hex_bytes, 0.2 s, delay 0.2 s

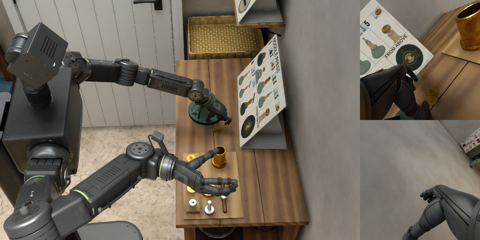R 69 847 578, 94 4 35, 35 -2 -94, 81, tips 13 -10 103, 18 89 104, 3 90 105, -11 90 102, -24 88 86. L 108 1433 1198, 0 100 0, -98 0 19, 33, tips 13 -8 92, 13 -71 93, 6 -37 62, -8 -34 55, -18 -33 50. Base. Camera 1473, -3 76 65, 100 4 0

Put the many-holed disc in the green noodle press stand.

80080080080080080000080080080080080080080080080080080080080080080080480D88F80080080097C800800800800800800800800800800800800800800800800800800
